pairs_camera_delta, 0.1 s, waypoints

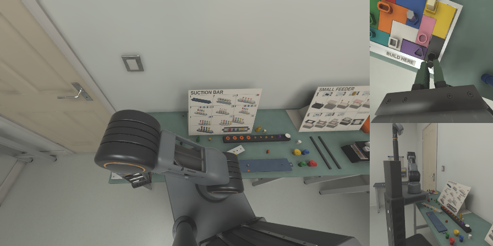R -213 256 703, -21 22 95, 85 -44 29, 13. Base. Camera 785, 0 -54 -84

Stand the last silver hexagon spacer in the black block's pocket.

position x=-1 y=-2 z=+9 grip=-13 | base forward=+0 left=+0 turn_left=+0.0
